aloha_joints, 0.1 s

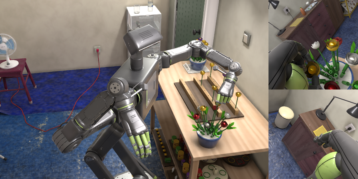R joints 92 112 -33 129 -82 113 -132, 200 -460 433, -1 0 -100, 82 -57 0, 96, tips 15 -12 123, 21 106 124, 4 106 125, -13 107 122, -28 104 102. L joints 96 55 -100 90 143 -71 -70, 432 176 238, -16 -19 -97, 10 97 -21, 18, tips 17 -23 106, 17 -68 108, 6 -43 69, -10 -41 61, -21 -40 55. Torso joints 449. Base. Camera 472 -1177 1149, -31 79 -53, 93 36 -2
[1.684, 0.955, -1.745, 1.579, 2.491, -1.241, -1.215, 0.18, 0.017, -0.023, 0.106, 0.017, -0.068, 0.108, 0.006, -0.043, 0.069, -0.010, -0.041, 0.061, -0.021, -0.040, 0.055, 1.599, 1.962, -0.567, 2.243, -1.430, 1.968, -2.312, 1.00, 0.015, -0.012, 0.123, 0.021, 0.106, 0.124, 0.004, 0.106, 0.125, -0.013, 0.107, 0.122, -0.028, 0.104, 0.102, 0.449, 0.000, 0.000, 0.000]

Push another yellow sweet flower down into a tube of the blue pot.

[1.681, 0.942, -1.741, 1.563, 2.492, -1.243, -1.216, 0.16, 0.017, -0.024, 0.105, 0.017, -0.067, 0.107, 0.006, -0.043, 0.069, -0.010, -0.041, 0.062, -0.021, -0.040, 0.055, 1.599, 1.962, -0.568, 2.243, -1.430, 1.967, -2.312, 1.00, 0.015, -0.012, 0.123, 0.021, 0.106, 0.124, 0.004, 0.106, 0.125, -0.013, 0.107, 0.122, -0.028, 0.104, 0.102, 0.449, 0.000, 0.000, 0.000]
